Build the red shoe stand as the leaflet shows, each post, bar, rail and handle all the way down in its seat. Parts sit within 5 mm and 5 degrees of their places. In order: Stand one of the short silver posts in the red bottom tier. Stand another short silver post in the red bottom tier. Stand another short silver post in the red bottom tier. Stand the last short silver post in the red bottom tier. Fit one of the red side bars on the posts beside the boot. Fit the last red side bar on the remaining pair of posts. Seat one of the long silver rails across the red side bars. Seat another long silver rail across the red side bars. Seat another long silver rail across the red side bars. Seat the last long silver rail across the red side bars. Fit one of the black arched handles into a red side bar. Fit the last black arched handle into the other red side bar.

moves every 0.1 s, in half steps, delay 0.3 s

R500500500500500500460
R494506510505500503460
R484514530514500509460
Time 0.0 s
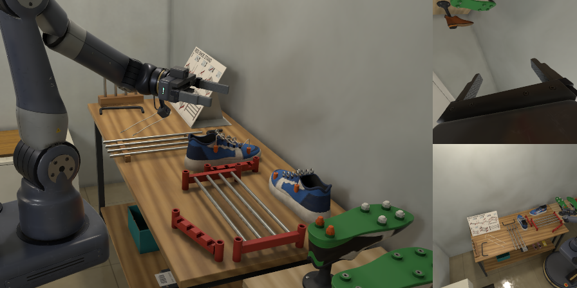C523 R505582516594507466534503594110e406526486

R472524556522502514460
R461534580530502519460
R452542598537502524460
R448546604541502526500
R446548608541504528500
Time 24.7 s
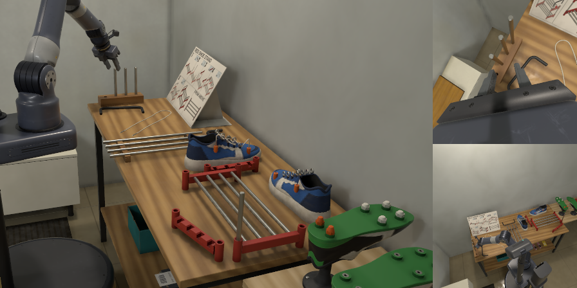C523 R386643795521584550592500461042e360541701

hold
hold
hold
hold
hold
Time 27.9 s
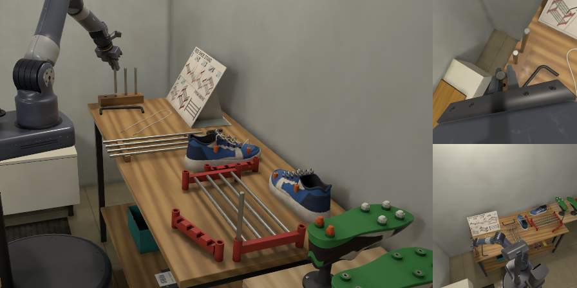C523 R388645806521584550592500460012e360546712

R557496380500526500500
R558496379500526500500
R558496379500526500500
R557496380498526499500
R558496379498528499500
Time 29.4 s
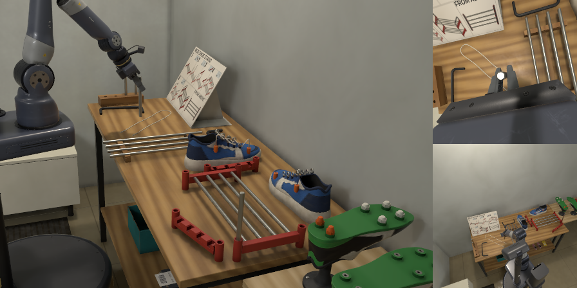C523 R434642712548584524543501410012e361527667

R559494377498526499500
R558496376498526499500
R559496374500528500500
R558496376500526500500
R558496376497526501500
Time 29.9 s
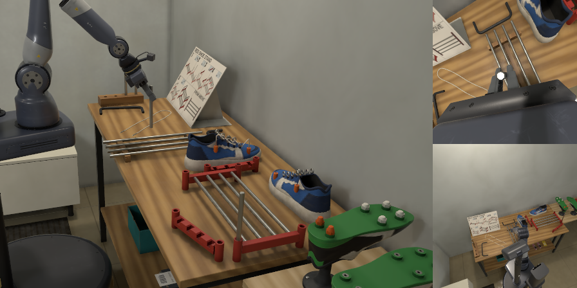C523 R449641679553584512520501402012e364527661

R558496376497526501500
R558496376498528499500
R557496377498526499500
R557496377500526500500
R557496377500526500500
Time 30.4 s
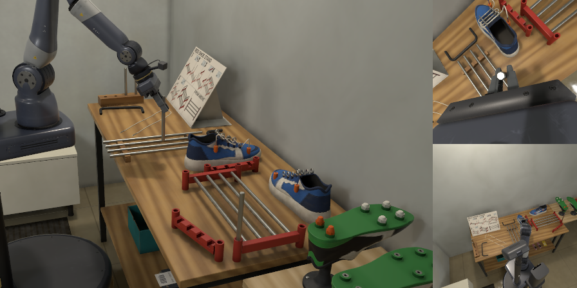C523 R464640646554584498496501400012e373529654

R556496379498526499500
R551496386498524499500
R548494396498522499500
R538496420498518499500
R524498446500512500500
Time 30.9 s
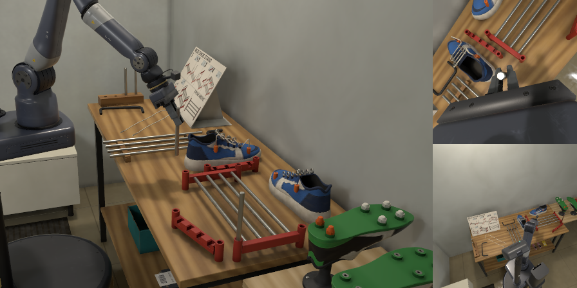C523 R479639614552584486472501404012e385535644

R511498474500506500500
hold
hold
hold
hold
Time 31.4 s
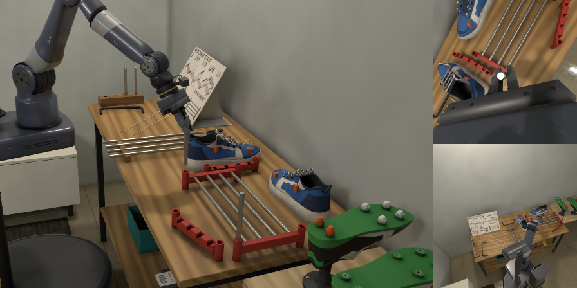C523 R486638598550584480461501408012e393540636

R500498500
R500506500
R501520503
R501528503
R499526502
R500522500
R497518501
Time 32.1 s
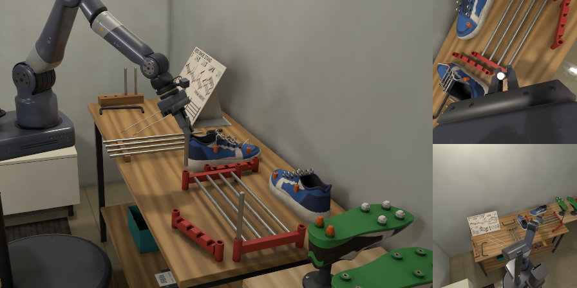C523 R486640598550584479461501408012e394541636

R497512501
hold
R500500500
hold
hold
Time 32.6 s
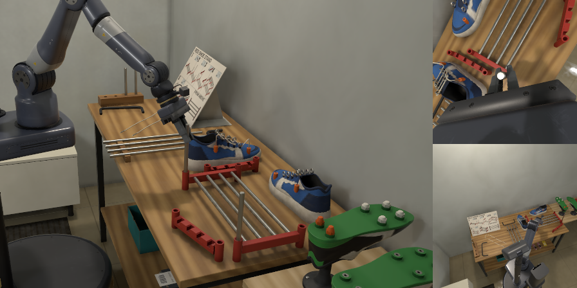C523 R486646598550584479461501408012e396543635

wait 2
R498498503
hold
R496500502
R496500502501500498500
hold
R499500502
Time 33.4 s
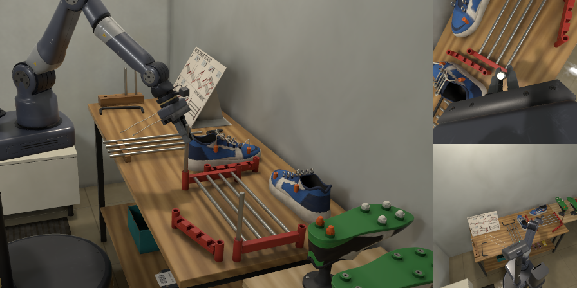C523 R487646598550584479461500408012e396543635

R499514502
R499528502
R501534503
R499532502
R499518502
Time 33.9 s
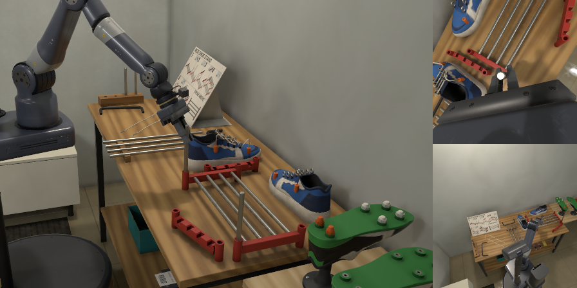C523 R486648598551584479461500408012e397544635

R499506502
hold
hold
R499502502502500501522
R499500502
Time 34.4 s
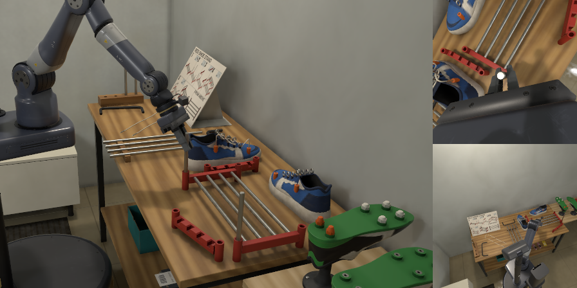C523 R486653598551584479461500408012e400546634

hold
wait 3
R499498502
hold
hold
hold
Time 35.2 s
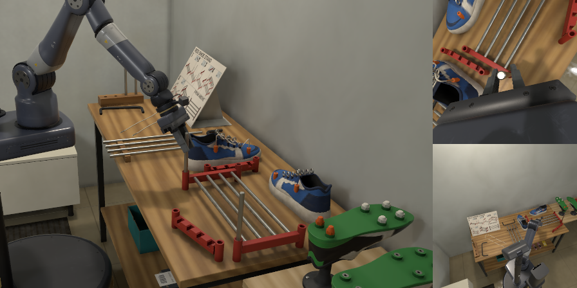C523 R486654598550584479461501408031e400546634

R487478506
R474458512500500500508
R461446530500496500500
R454446552500492500500
R451464583500484500500
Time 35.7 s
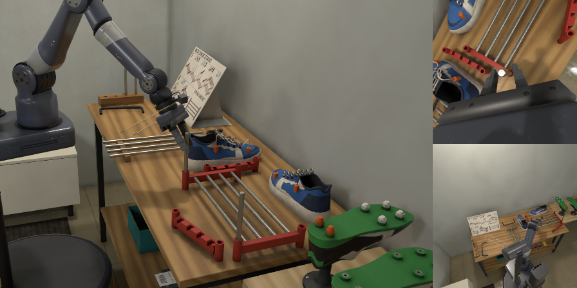C523 R485650599551584479461501408034e398545634

R453488607500476500500
R453498619501474498500
R451500622501474498500
R451500622501472498500
R453500622501472498500
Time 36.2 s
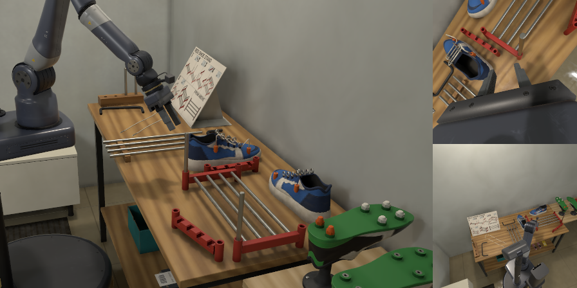C523 R472642619553584486474501403042e384534644

R453500622501472498500
R453500622501472498500
R453500622503472499500
R452500623503472499500
R452500623500474500500
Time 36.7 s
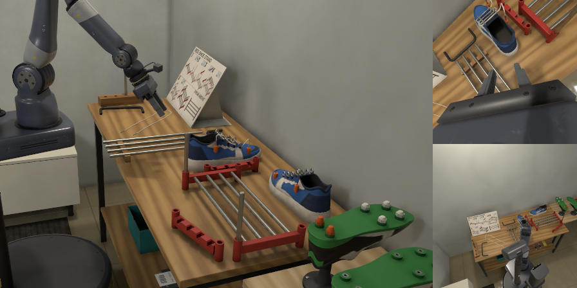C523 R459642652556583500499501400042e372529654

R452500623501474498500
R452500623501472498500
R451500625503472499500
R451500625503472499500
R450502627501472498500
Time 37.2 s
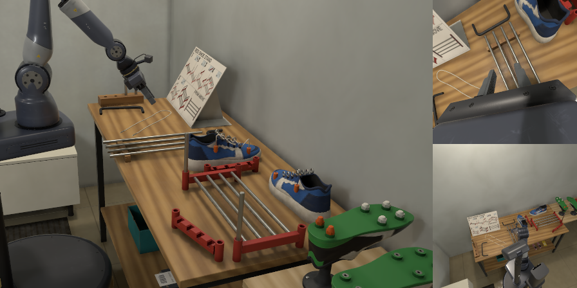C523 R446642684556582515524501403042e364527661

R450504624501472498500
R449504626503472499500
R448504623503472499500
R450504624503472499500
R449502621501472498500
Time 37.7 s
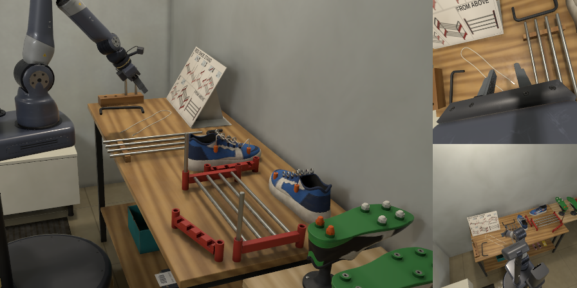C523 R432642717551581529548501412042e362527667

R448502623501472498500
R448504623502474501500
R450504624502472501500
R449502621501472498500
R449502621501472498500
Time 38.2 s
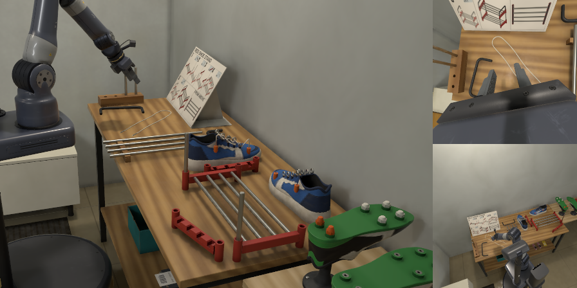C523 R418643750543580541568501427042e363530679

R450502620503472499500
R451502618503472499500
R451500611501474498500
R454500601501478498500
R466500578502482501500
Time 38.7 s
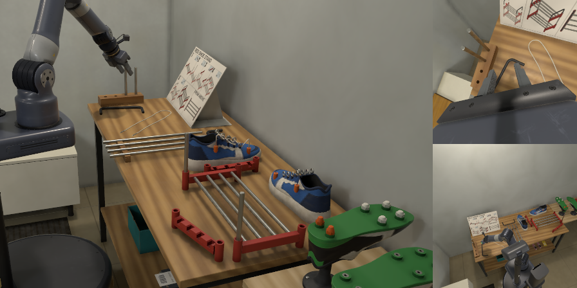C523 R404643782532580551584500446042e363536695

R477500552502486501500
R490498524
hold
hold
hold
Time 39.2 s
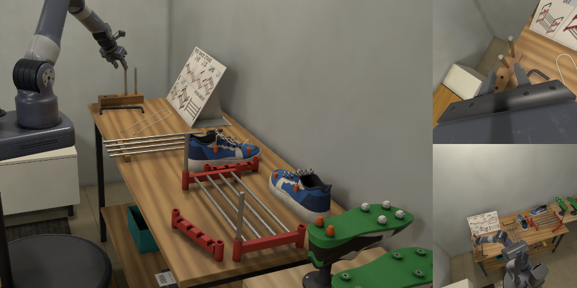C523 R394644804524580556592500461042e362543707

hold
hold
R501498494
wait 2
R501498498
hold
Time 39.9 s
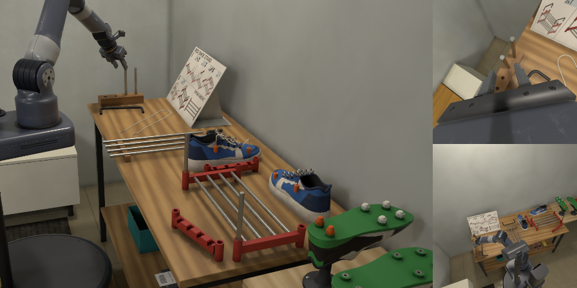C523 R394644803523579556592500461042e362543708

R501500498
R505516510
R510534522
R514550534
R516556538
R515550533
R511534523
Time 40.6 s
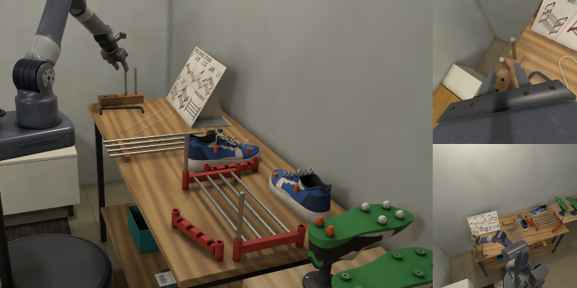C523 R395648806523579556592500461042e363546711

R505516510
hold
hold
hold
hold
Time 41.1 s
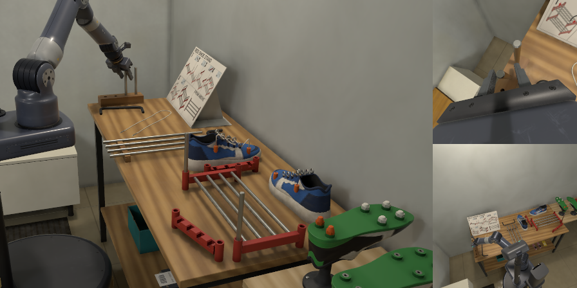C523 R399659814523580556592500461042e367555721

R498498499502500501460
R498498499502500501460
R501498498500500500460
R502498497500500500468
hold
R499498497
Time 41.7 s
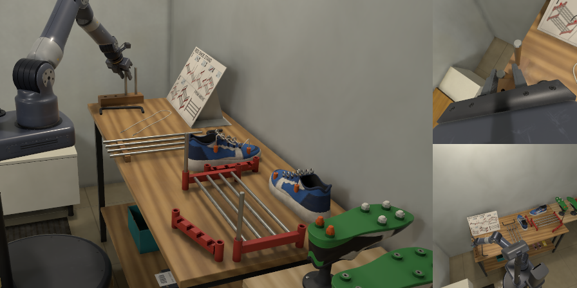C523 R398659814523579556592501461028e367555721

hold
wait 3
R499474497
R499448497
R499430497
R502428489500502500500
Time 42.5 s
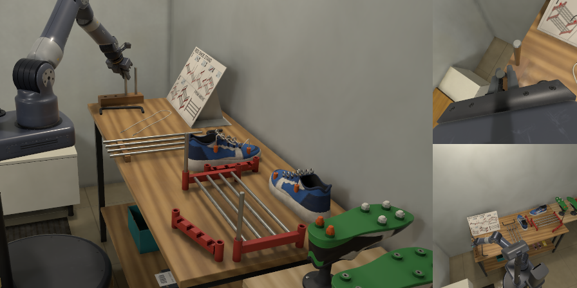C523 R398659814523579556592501461012e367555721

R513426459500506500500
R526430427500512500500
R534430406500516500500
R536432400498516499500
R537430394498516499500
